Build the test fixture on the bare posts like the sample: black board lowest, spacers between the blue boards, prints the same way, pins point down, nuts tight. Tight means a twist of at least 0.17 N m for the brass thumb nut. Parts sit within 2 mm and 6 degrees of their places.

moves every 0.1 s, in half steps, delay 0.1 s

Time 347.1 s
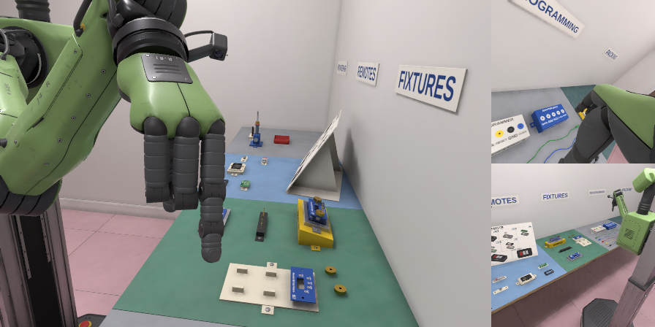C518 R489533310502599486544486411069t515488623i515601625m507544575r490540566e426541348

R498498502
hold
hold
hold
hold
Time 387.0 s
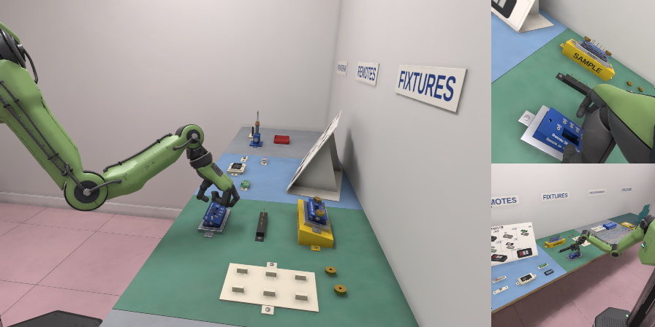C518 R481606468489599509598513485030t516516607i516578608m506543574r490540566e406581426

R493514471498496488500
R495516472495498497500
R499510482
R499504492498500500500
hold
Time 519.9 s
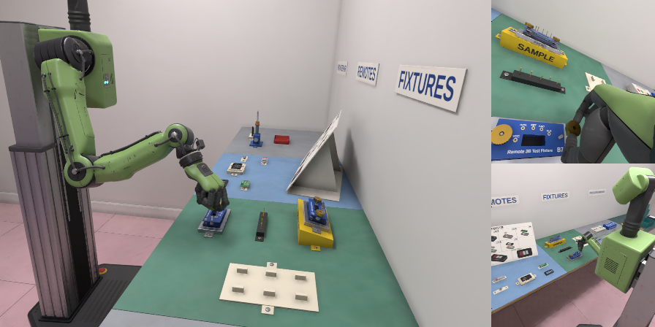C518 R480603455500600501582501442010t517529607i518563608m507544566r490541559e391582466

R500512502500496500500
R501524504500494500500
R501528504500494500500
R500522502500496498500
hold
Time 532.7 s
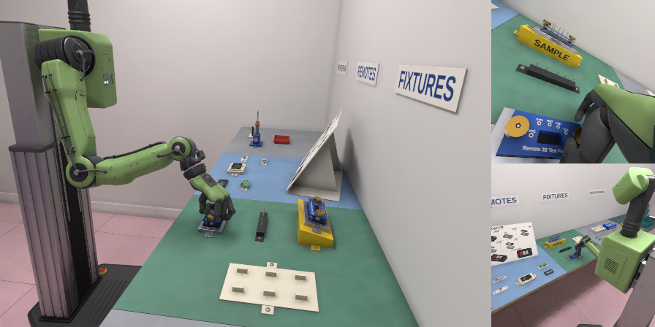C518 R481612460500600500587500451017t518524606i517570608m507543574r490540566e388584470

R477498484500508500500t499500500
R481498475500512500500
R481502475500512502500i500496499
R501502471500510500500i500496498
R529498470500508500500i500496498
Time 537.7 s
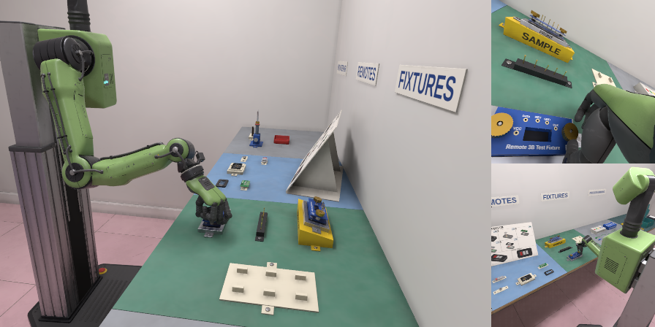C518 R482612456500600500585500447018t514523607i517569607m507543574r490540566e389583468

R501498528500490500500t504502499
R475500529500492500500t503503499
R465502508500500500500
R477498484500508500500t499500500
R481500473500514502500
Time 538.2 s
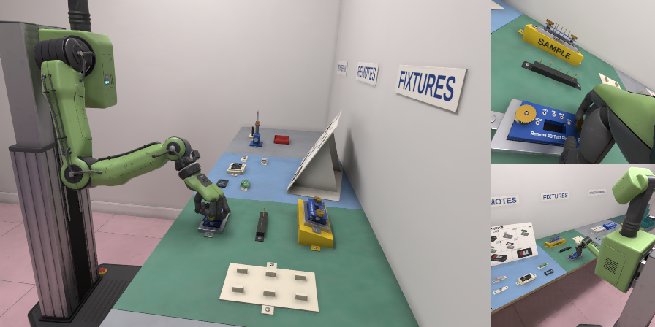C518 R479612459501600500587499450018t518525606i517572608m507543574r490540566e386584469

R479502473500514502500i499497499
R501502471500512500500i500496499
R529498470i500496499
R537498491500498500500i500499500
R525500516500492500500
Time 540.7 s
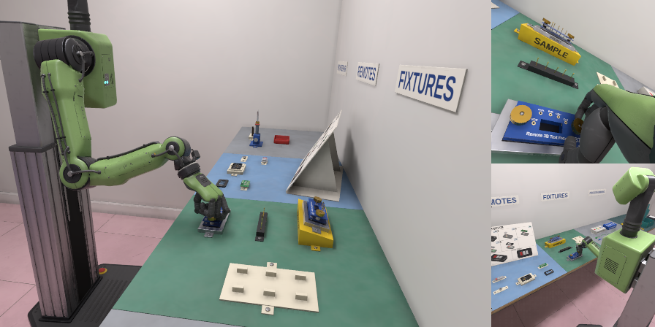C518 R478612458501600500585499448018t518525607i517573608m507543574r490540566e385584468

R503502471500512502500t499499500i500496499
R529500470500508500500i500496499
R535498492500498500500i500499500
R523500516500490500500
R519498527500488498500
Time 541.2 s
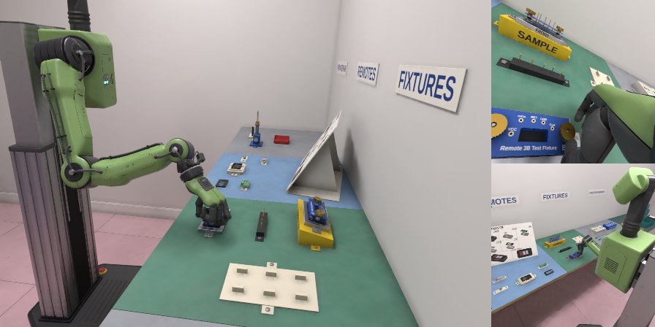C518 R481612454499600500584501446018t513523607i517569607m507543574r490540566e389583467

R523498524500490498500t504501499
R506498513500496498500t506502499
R486498502500502500500t506503498
R479500494
R487500496500502500500t501502499
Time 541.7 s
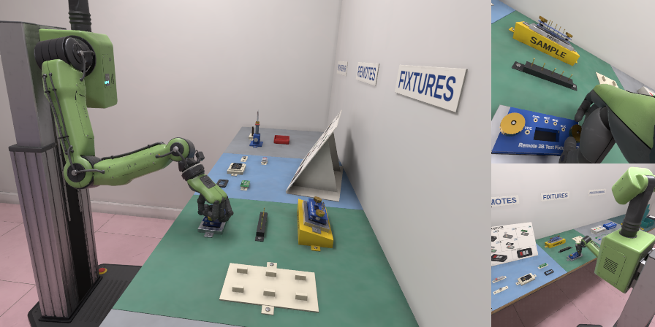C518 R481612457500600500585500448016t519525606i517569608m507543574r490540566e388584468

R496500499t499500500
Rt498499501
R500500500
hold
hold
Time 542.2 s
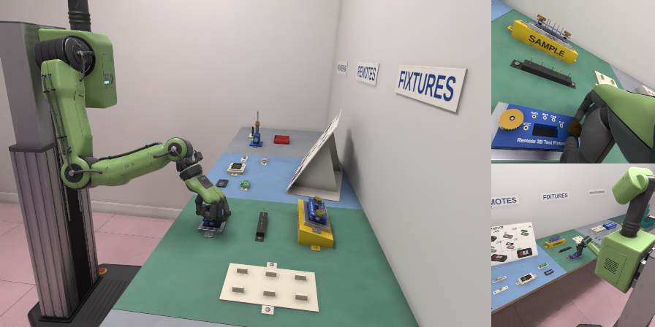C518 R480612457500600500585500448017t517524606i517569608m507543574r490540566e387584468

R500500500500502502500
R500500500497496505500
R500500500491484506500t500501500
R500500500485474509500
R500500502483470509500
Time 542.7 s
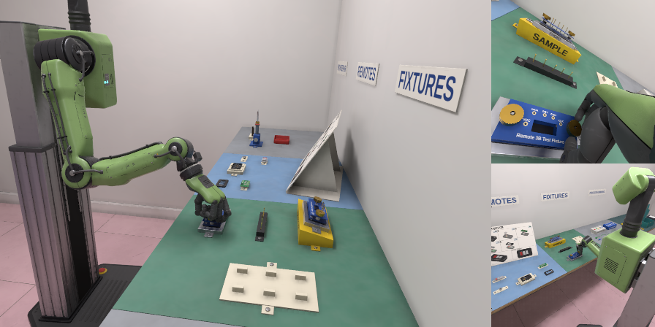C518 R480612456497600496589500454017t517525607i517569608m507543574r490540566e388583468

R502500502483470507500
R502500502483470505500
R500500502483470505500
R500500502483470505500
R500500502482472503500
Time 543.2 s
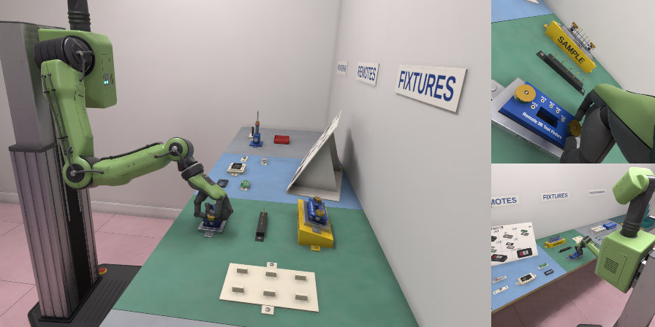C518 R480612456495597477598500481016t517525606i517569607m507543574r490540566e388584469

R500500502482472503500
R500500500484476503500
R500500500
hold
hold
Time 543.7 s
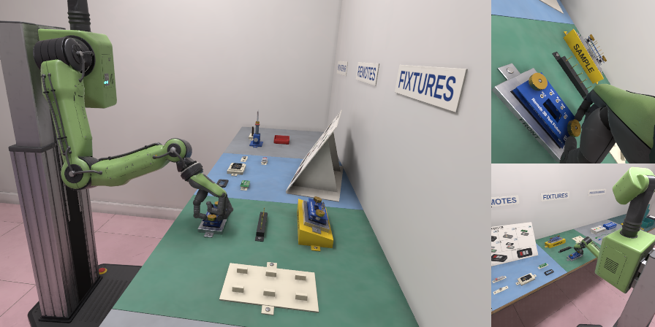C518 R480612455498594467600501497016t517525606i517569607m507543574r490540566e386584470

R500500502t500505500i500495501
R500500502500500498500
hold
Rt500497500i501495500
Rt500501498i501496498
Rt501509496i502490495m500500498r500500498
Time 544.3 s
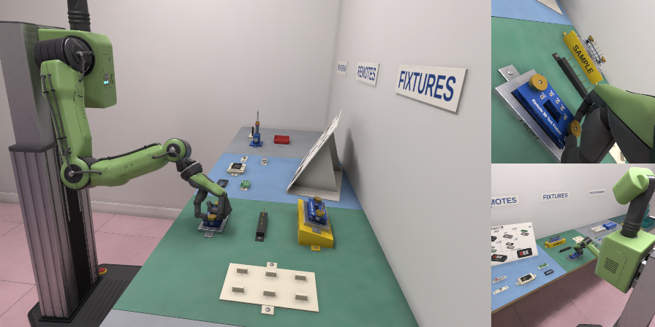C518 R481612456499594467600500497012t517527607i518564608m507543574r490540566e386585470

R500502500t502517493i503484491m500500497r500500497
R500500502502502500500t502517492i503483490m500500497
R500498502508512499500t502514494i503485493m500500497r500500497
R500500500514522500500t501510496i501489495m500500497r500500497
R498500502518526499500t501512495i498488495m500500497
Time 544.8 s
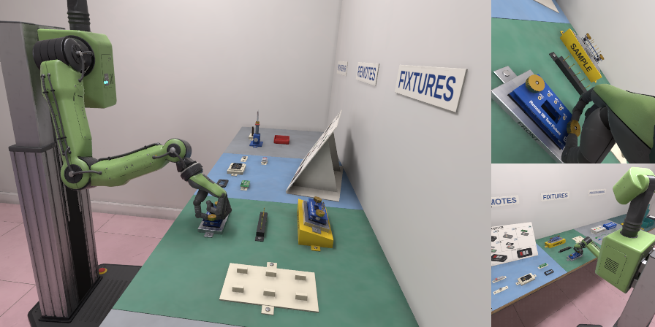C518 R480612456497596472599500489008t517530606i520562607m507544569r490540561e387584469

R500500500518528497500i500488495m500500497r500500497
R500500498517528495500t503512494i501487494m500500497
R500500498517528495500t505514492i503485492m500500497r500501497
R500500498517528495500t505516491i503484491m500500497
R500500498517530495500t505518490i503482490m500501498
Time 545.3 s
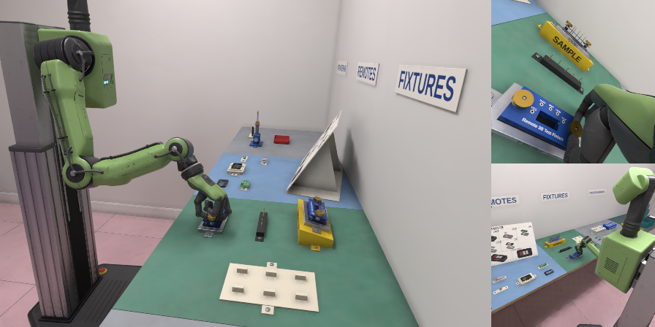C518 R480612456496599488594500465008t515530606i521562607m507544565r490541557e388584469

R500500498517530493500m500501498r500501499
R500498498517528491500m500501499
R500498498516528489500t506517491r500501499
R500500498516528489500
R499500496516528489500
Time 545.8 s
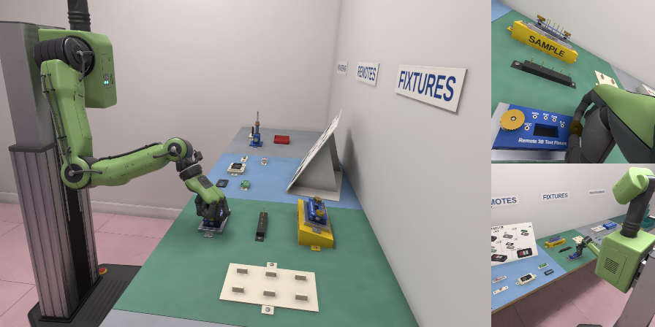C518 R481612458503600503582500443008t517531606i519562607m507545563r490542556e387584468

R497500494516528489500
R497500494511518492500
Ri502484491r500501500
R497498494500502500500
hold
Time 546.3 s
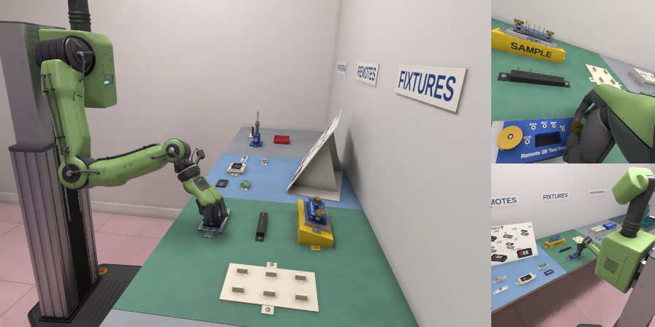C518 R481612458509599510575500434008t517531606i518562607m507545563r490543556e386584467

R500500498500500500500i503484492
hold
hold
R495500497t501514493
hold
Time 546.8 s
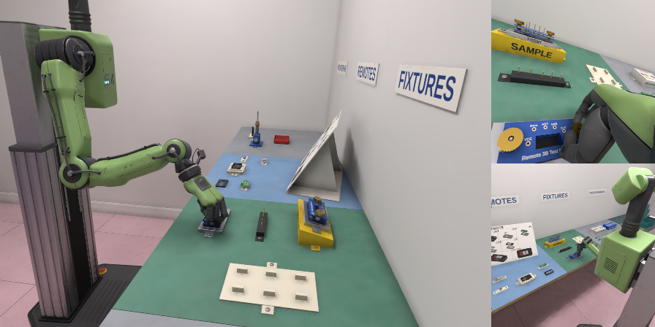C518 R481612458509599510575500434005t522532606i518560607m507545563r490543556e386584468

Rt499514494i502487493
Rt499507497i501493497
Rt499500499i501500500
Rt499498501i500501500
Rt499497499i500502499
Rt499496499i500502499
R498502500t497494500i499506499m500499503r500499503
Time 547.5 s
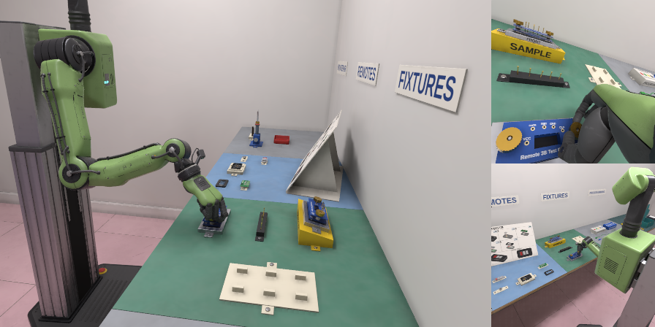C518 R481612458509599510575500433009t522530607i518563608m507545563r490543556e386584467

Rt496494502i499506500m500499507r500499505
Rt496496501m500498507r500499505
Rt498500500i500501500m500500506r500499505
Rm500500505r500499505
Ri500499500r500498504
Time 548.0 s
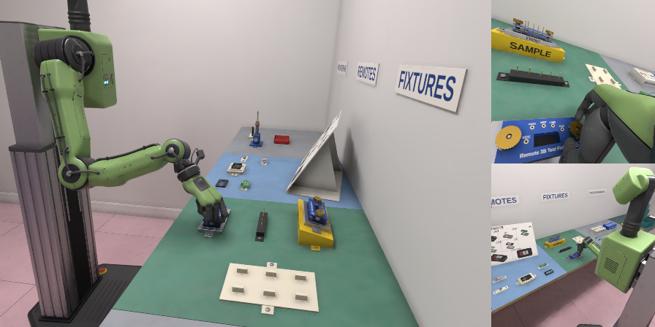C518 R481612458509599510575500433018t518524607i517570607m507543571r490542562e386584467

hold
hold
Rr500500501
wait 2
R500500498
R497498494500502500500
R497498494494496503500
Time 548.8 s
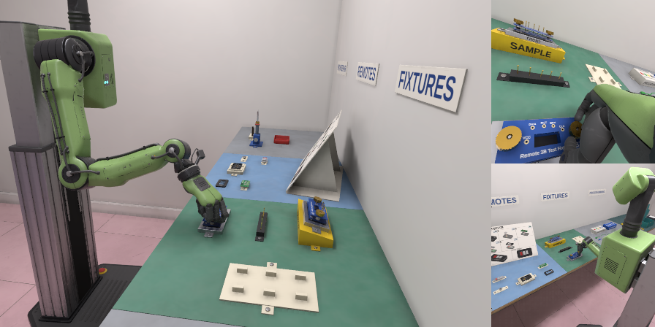C518 R481612457509599510574500433016t518525607i517569607m507543574r490540566e385584467

R498500498490484510500
R500500500484474513500
R502500502484472513500
R502498500484472511500
R500498500483472509500
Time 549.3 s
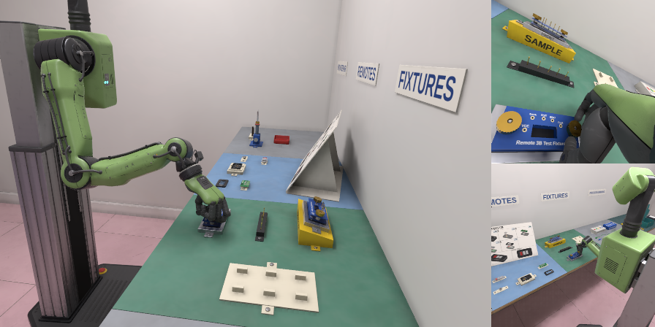C518 R480612456499600499586500449016t518525607i517569607m507543574r490540566e388583468

R500500502483472509500
R500500502483472507500
R500500502483472507500
R500500502483472505500
R500500502483472505500
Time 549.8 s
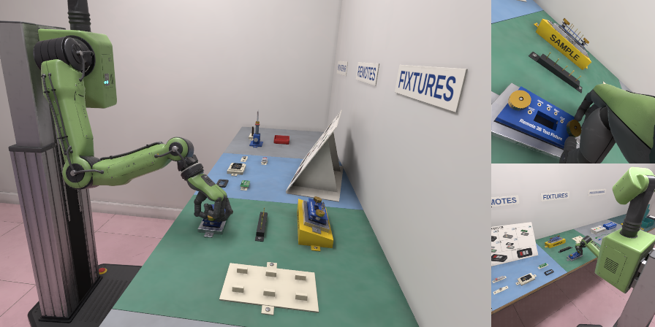C518 R480612456495598483596500472016t518525607i517569607m507543574r490540566e388584469

R500500502482472503500
R500500502482472503500
R500500502482472503500
R500500502486478502500
hold
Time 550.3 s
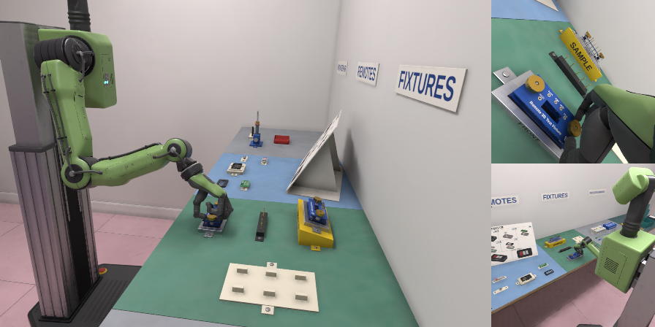C518 R480612456498594467600500496016t518525607i517569607m507543574r490540566e386584470

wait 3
Rt499500500
hold
hold
R500500502t500505500i500495501
R502500502
hold
R500502500t500498500i501494500
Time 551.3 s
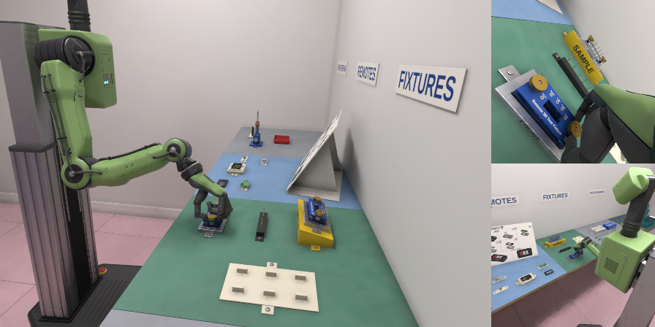C518 R481612456499594467600500497012t517527607i517565608m507543574r490540566e386584470

Rt501501498i501496498
Rt501509496i502490495m500500498r500500497
Rt502517492i503485490m500500497
Rt501517493i503485492m500500497r500500497
R500500500506510499500t501512496i502488495m500500497r500500497
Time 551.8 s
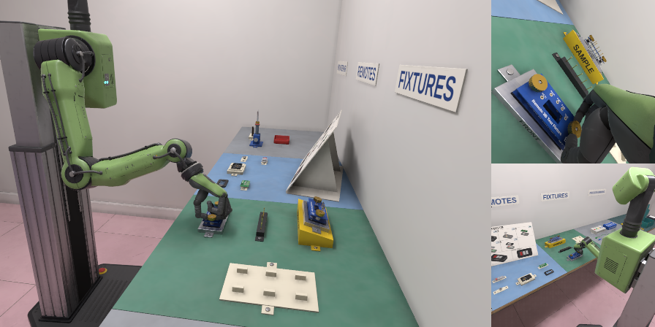C518 R481612456499594467600500497009t518529605i518563607m507543571r490540563e386585470

R500500500514522498500t500509497i501491496m500500497r500500497
R500500500518528497500i502490496m500500497r500500497
R500500498518528497500i502490496m500500497r500500497
R500500498518528497500t502510495i502488495m500500497
R500500500517528495500t503512494i502487493m500500497r500501497
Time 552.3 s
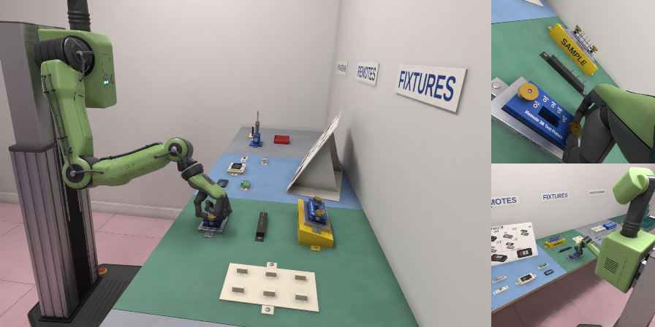C518 R480612456496598481597500475008t516530606i518563607m507543566r490540559e388584469

R500500500517528495500t503510495i502489495m500500497
R500500498517528493500t503512494i502487494m500501498
R500500498517528493500t503514493i502486493m500501498r500501499
R500500498517528491500t504516492i502484492m500501499
R498500498517530491500t506518491i504483491m500501499r500501499
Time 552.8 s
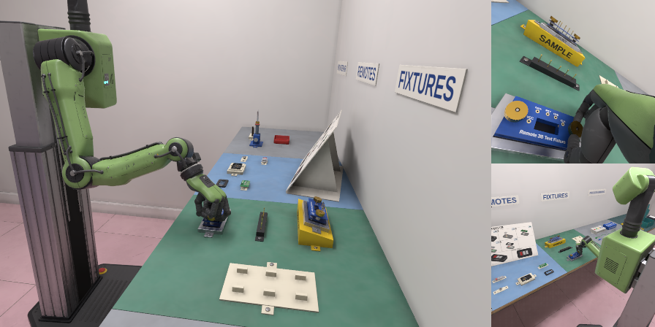C518 R480612457498600496589500454008t514530606i518562607m507544563r490542557e388584468

R497500496516530489500r500501499
R497500496516530489500
R495500493514526489500
R495500493509518492500
R493500493504508497500t499515492i503486492
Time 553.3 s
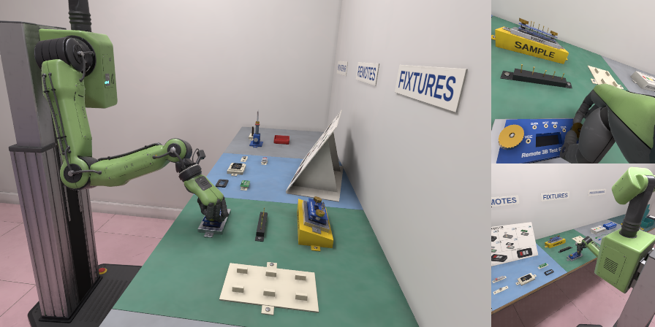C518 R482612458509599510575500434005t521532606i518560607m507545562r490543556e386584467

Rt498513493i503487493
Rt498512494i503488494
R498498498500500500500t498511494i501489494 B500500500
hold
hold
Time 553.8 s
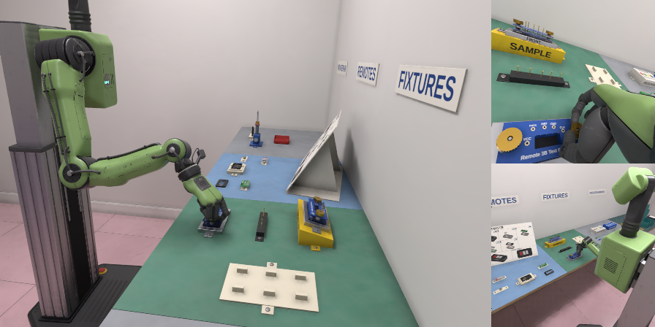C518 R481612458509599510575500433005t521532606i520560607m507545562r490543555e386584467

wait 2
Rt498507497i500493496
Rt500502499i500498499
Rt500499500i500501500
Rt500497500i501502500
Rt499496501i500503500
Rt499495501i500505500m500500501r500500501
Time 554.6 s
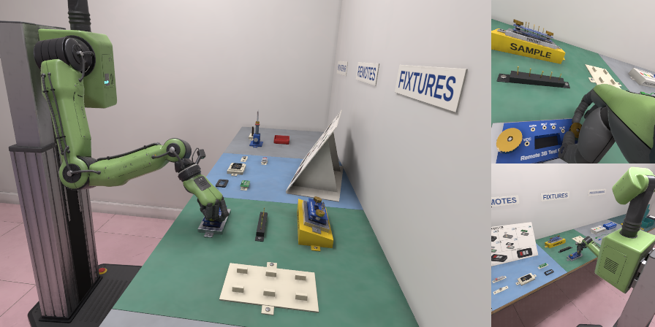C518 R481612458509599511574500433010t522529607i520563608m507545562r490543555e386584467

Rt497494500i499507500m500499505r500499505
Rt496496499i498506500m500498507r500498507
Rt497499499i498502500m500498508r500497507
Rm500500506r500499505
Rm500500504r500500504
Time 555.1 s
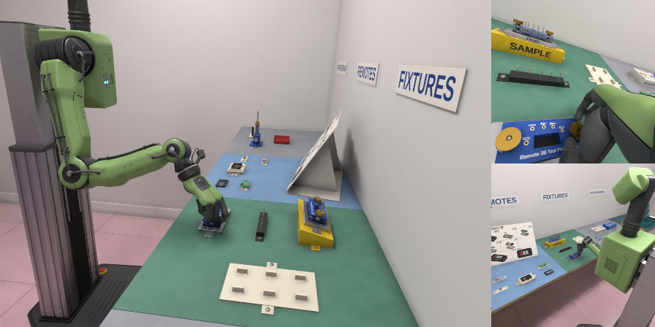C518 R481612458509599510575500433017t518524607i517569608m507543571r490540564e386584467

Rt499501500m500501503
R500500500
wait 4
R497500496
R495502495496496503500
R495502497491486508500
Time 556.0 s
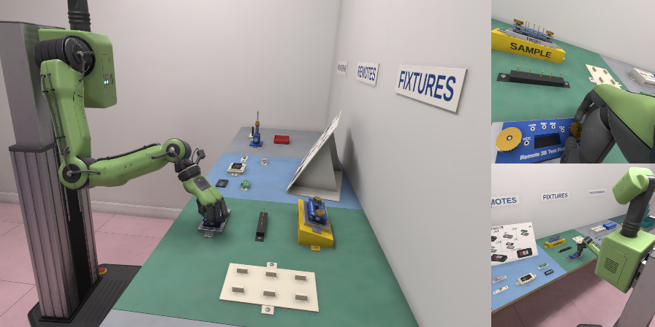C518 R481612457509599510575500434016t517525607i517569608m507544574r490541566e386584467

R498500500486478513500
R502498502484472513500
R502498502484472511500
R500500500483472509500
R500500500483472509500
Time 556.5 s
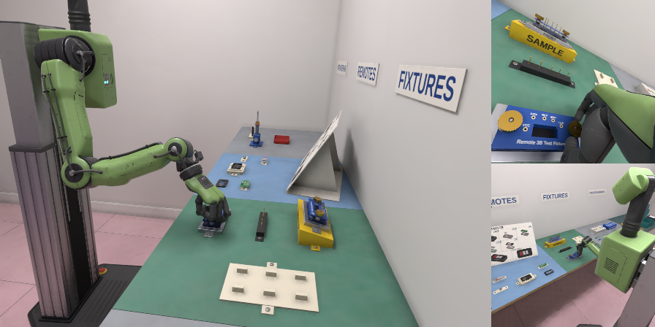C518 R480612457500600499586500448016t517525607i517569608m507544574r490541566e388583468

R500500502483472509500
R502500502483472507500
R500500502483472505500
R500500502483472505500
R500500502483472505500
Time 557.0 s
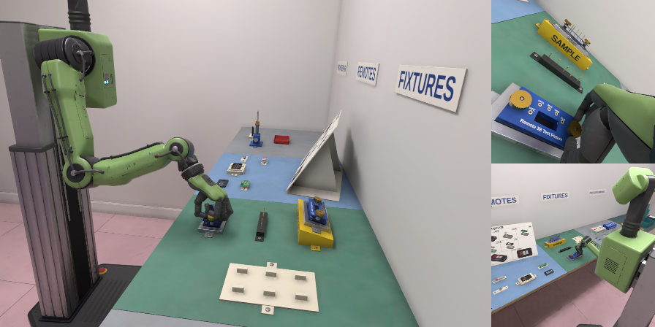C518 R480612456495598482596500474016t517525607i517569608m507544574r490541566e388584469

R500500502482472503500
R500500502482472501500
R500500502484476501500
R500500502490486502500
hold
